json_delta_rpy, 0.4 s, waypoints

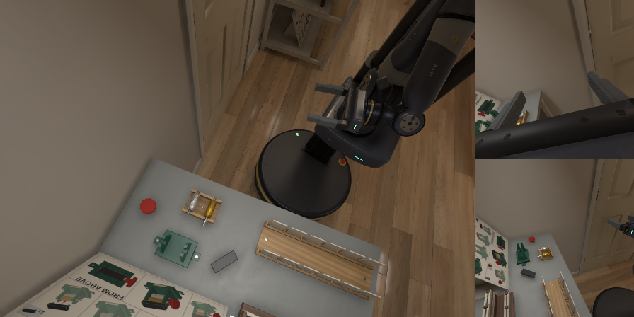R 287 -143 314, 27 -95 -17, -96 -27 -6, 104. Camera 782 -117 859, -38 -17 -91, -57 82 9

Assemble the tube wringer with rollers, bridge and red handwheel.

{"arm": {"position": {"x": 136.7, "y": -49.1, "z": -69.9}, "rotation": {"roll": 7.0, "pitch": 3.1, "yaw": 0.5}}}
